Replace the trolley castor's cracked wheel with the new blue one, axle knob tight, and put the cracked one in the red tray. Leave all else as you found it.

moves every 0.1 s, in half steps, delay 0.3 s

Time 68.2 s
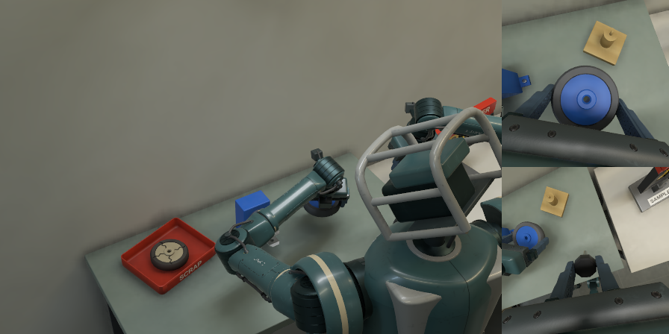C539 R589795613487596525593503536034e668764594 L540830614499590544600500502099e485797541

L471508398499488501500
L455510410500488500500
L433512428500486500500
L425512448499488501500
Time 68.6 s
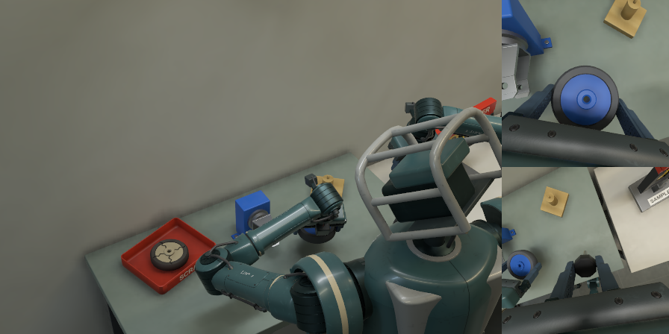C539 R589795613487596525593503536034e668764594 L535832591495590544599500511099e475802530

L436510472499490501500
L458508489
L481504497500498500500
hold
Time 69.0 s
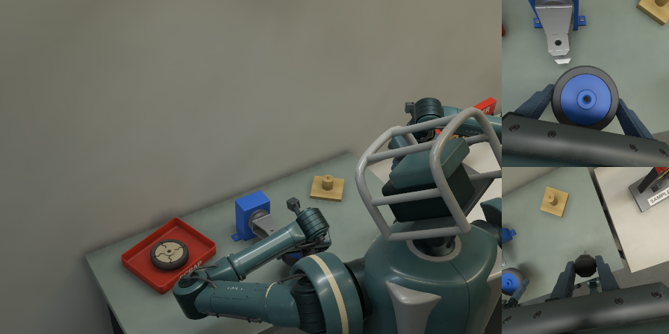C539 R589795613487596525593503536034e668764594 L524834575491590544598500519099e464802514

hold
L495498512
L487498523500498500500
L482498535500498497500
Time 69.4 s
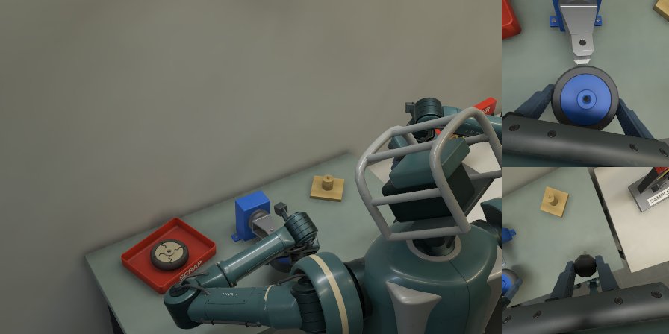C539 R589795613487596525593503536034e668764595 L517835572490590543597501522099e461801508

L478498542
L478498539
L482498535
L483498531501500501500
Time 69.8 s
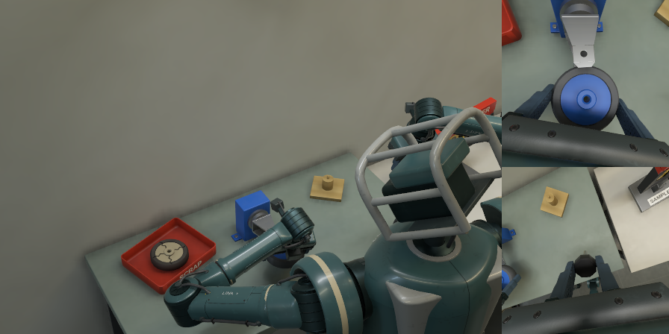C539 R589795613487596525593503536034e668764595 L514835577490590543597500523099e461801509

L483498528
L486498525
L488498522
L494498513
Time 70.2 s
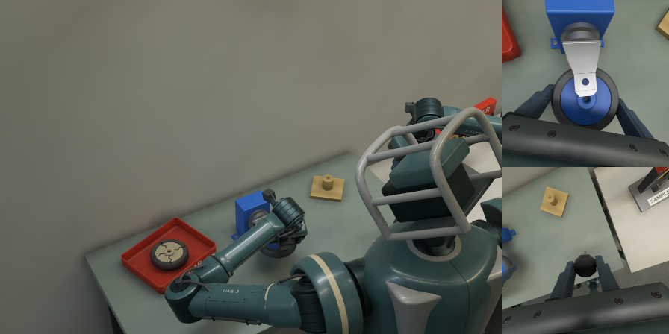C539 R589795613487596525593503536034e668764595 L510835585490590543597500523099e462800511

hold
hold
L500500500500500500511
hold
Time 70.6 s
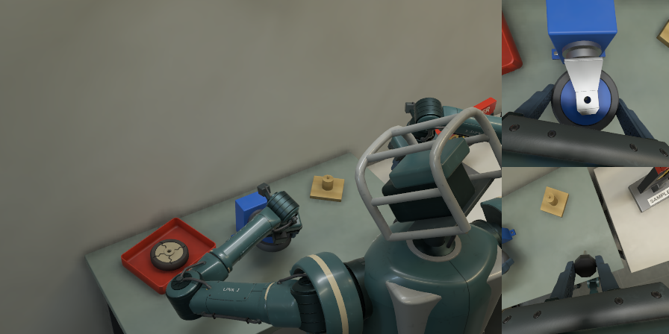C539 R589795613487596525593503536034e668764595 L507835590490590543597500523099e462799512

hold
hold
R497500500 L500500497
R486500495499496499500 L501488493
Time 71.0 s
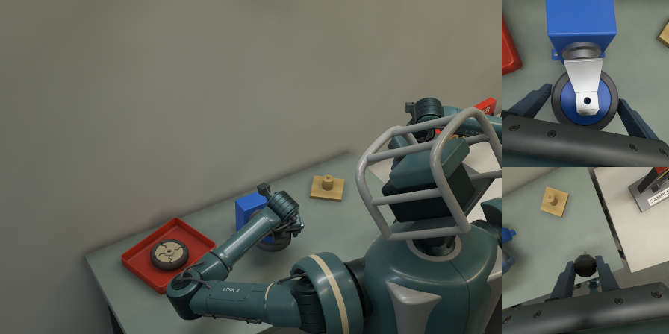C539 R589795613487596525593503536034e668764595 L507835590490590543597500523110e462799513

R470500492497490497500 L504472487
R448502485497482494500 L505452477
R430502482497478494500 L501436469
R415502477494474495500 L486428465499498499500e478460488
R408502476493470493500 L464428465
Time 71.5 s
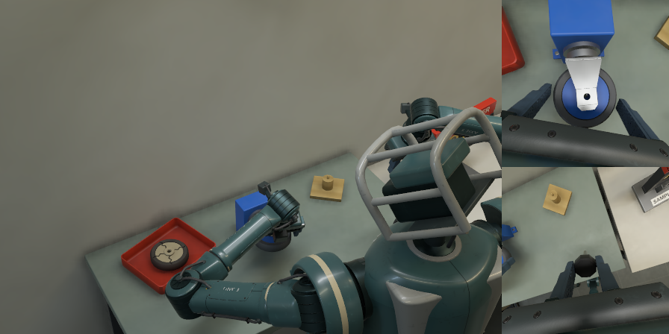C539 R586795612487596524592502540034e665764596 L508832588490590543597500523110e462798512

R407502475494470492500 L438446470496496499500
R405502473494470492500 L415466477493496499500
R405502476494470495500 L406476482493496499500
R405502476494470495500 L404478483494494497500
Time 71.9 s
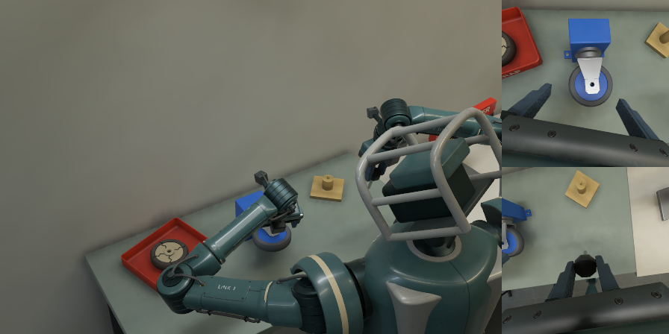C539 R568796607488598517582500557034e646763602 L504817581490590543597500524110e457790509

R407502475494470492500 L407478483496494499500
R407502475494470492500 L406478482494496500500
R407502475494470495500 L404478483494496500500
R408504476494470495500 L406478485494494497500
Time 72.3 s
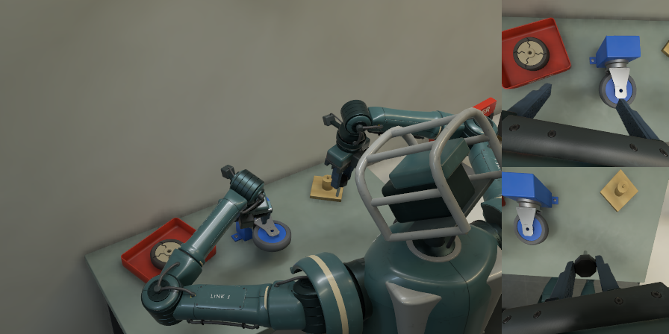C539 R547796601491599510567498574034e624761602 L485810576490592538596499528110e452784496

R410512477494468492500 L411478484496494499500
R415522477495470493500 L423482484496496499500
R428538481497482497500 L443488489497498500500
R446548488 L463492493497498500500
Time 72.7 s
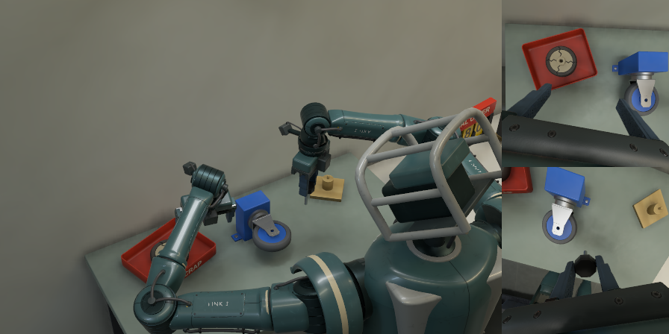C539 R529797596496600504550499587034e601759596 L466806573489593534595500530110e450780486

R464544495 L482494499
R479532497
R490516499
R497506500
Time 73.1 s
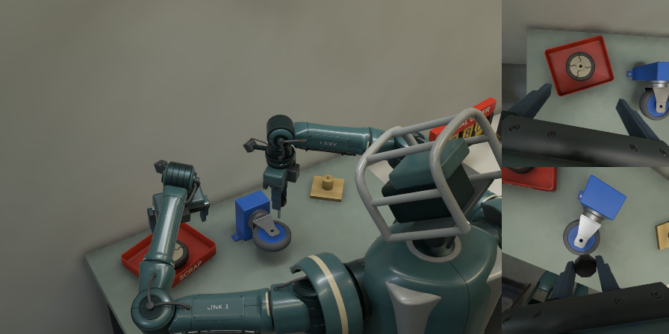C539 R510804590500600500534500594034e584762586 L450802570490595531594500533110e449778483

hold
hold
R500512500
R500524500
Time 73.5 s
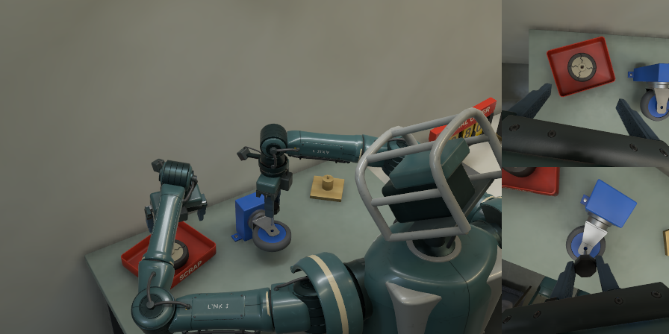C539 R507809590500600500534500594034e582764584 L450802570490595531594500533110e449778483

R500528500
R501526499
R501526499
R500526500
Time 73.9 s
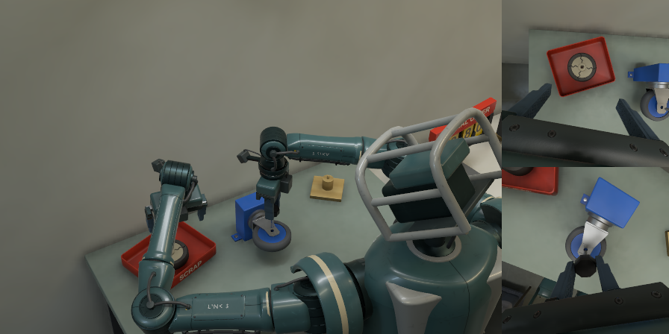C539 R507812590500600500534500594034e582765584 L450802570489595531594500533110e449778483

R500528500
R500526500
R500524500
R500522500
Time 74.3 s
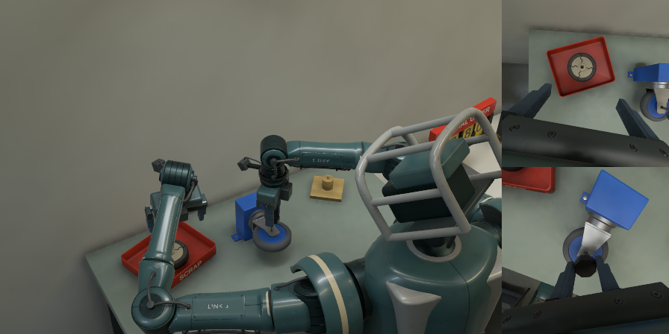C539 R507818590499600500535500594034e582768585 L450802570489595531594500533110e449778483

R500514500
hold
hold
R501502499499516499500
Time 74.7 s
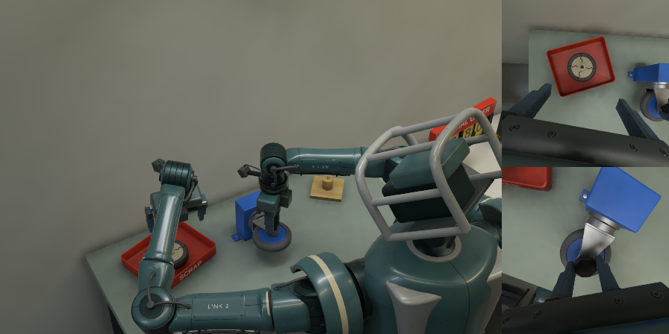C539 R507823590499600500535500594034e582771585 L450802570489595531594500533110e449778483

R501502499499538499500
R501502499499568499500
R501502499499594499500
R501502499499604499500
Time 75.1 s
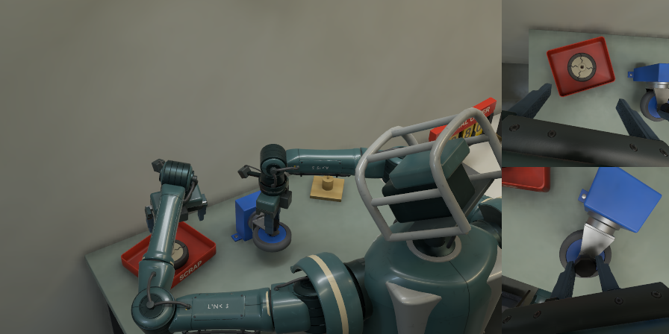C539 R507824590500600500539500592034e582771585 L450802570489595531594500533110e449778483

R501502499499606499500
R501502499499606499500
R501502499499608499500
R501502499499608499500
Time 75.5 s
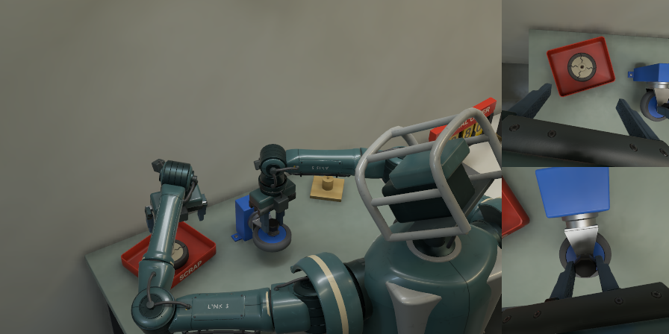C539 R507824590500600501586500551034e582771585 L450802570489595531594500533110e449778483

R501502499499608499500
R501502499499606499500
R501502499500606500500
R501502499499606501500
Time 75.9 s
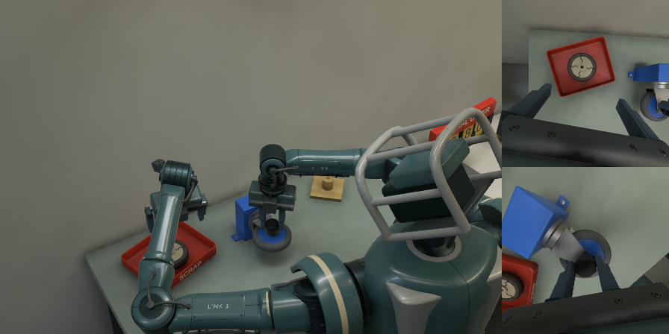C539 R507824590500600501596500472034e582772585 L450802570489595531594500533110e449778483

R501502499497608500500e500512500
R500502497500608500500
R500502497500608500500
R500502497499606501500
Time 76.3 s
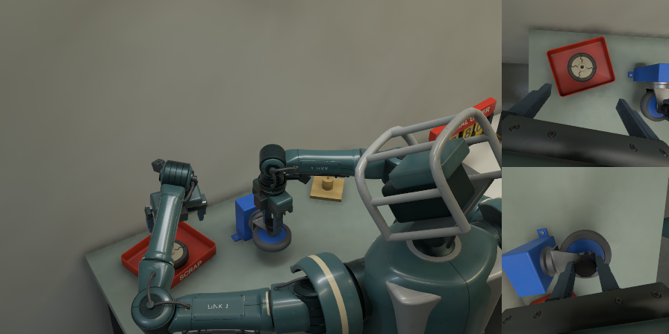C539 R507824590500600500555500416034e582772585 L450802570489595531594500533110e449778483

R501502499500606500500
R501502499500606500500
R500502497500606500500
R500502497500606500500
